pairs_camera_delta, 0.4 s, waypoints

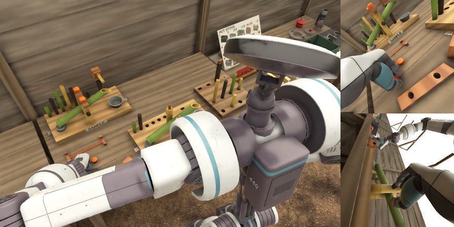R 100 103 1344, -56 -65 53, -71 4 -70, 44, tips 22 26 153, 30 90 154, 6 91 155. L -411 293 1304, 0 65 76, 31 72 -61, 10, tips 22 -42 153, 31 -71 154, 6 -75 155. Base. Camera 1985, 1 -65 -76

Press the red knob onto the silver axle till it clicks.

R: position x=+2 y=-1 z=+1 grip=+1 thumb thumb_x=+0 thumb_y=+0 thumb_z=+0 index index_x=+0 index_y=+0 index_z=+0 middle middle_x=+0 middle_y=+0 middle_z=+0 | L: position x=+7 y=-28 z=-14 rotation rx=-2.2 ry=+0.8 rz=-0.8 grip=-10 thumb thumb_x=+1 thumb_y=-17 thumb_z=-5 index index_x=-1 index_y=+10 index_z=-4 middle middle_x=+0 middle_y=+8 middle_z=-3 | base forward=+0 left=+0 turn_left=+0.0
